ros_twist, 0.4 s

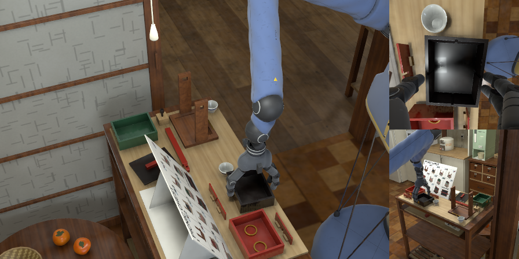R 639 124 69, 0 0 -100, -99 -16 0, 124, tips 0 -75 177, 15 72 178, -15 72 178. Base. Camera 951 1257 1478, -8 -71 -70, -99 12 -1

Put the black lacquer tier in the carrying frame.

twist: {linear: {x: 0.000, y: 0.000, z: 0.000}, angular: {x: 0.00, y: 0.00, z: 0.00}}
gripper: {position: 0.101}
thumb: {thumb_x: 0.000, thumb_y: 0.041, thumb_z: 0.002}
index: {index_x: 0.000, index_y: -0.036, index_z: 0.002}
middle: {middle_x: 0.000, middle_y: -0.037, middle_z: 0.002}
cmd_vel: {linear: {x: 0.000, y: 0.000}, angular: {z: 0.000}}
